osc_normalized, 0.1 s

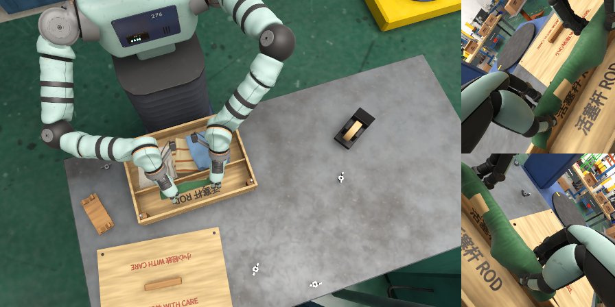R 533 -79 991, 0 0 -100, 98 19 0, 18, tips 14 19 105, 18 51 106, 3 48 106. L 533 62 991, 0 0 -100, -95 32 0, 10, tips 16 -24 104, 18 -55 106, 3 -39 103. Base. Camera 800 13 2091, -29 11 -95, 31 95 1

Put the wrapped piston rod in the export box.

[0.001, 0.000, -0.045, 0.000, 0.000, 0.000, 0.92, 0.000, 0.000, 0.000, 0.000, 0.000, 0.000, 0.000, 0.000, 0.000, 0.001, 0.000, -0.046, 0.000, 0.000, 0.000, 0.99, 0.000, 0.000, 0.000, 0.000, 0.000, 0.000, 0.000, 0.000, 0.000, 0.000, 0.000, 0.000]
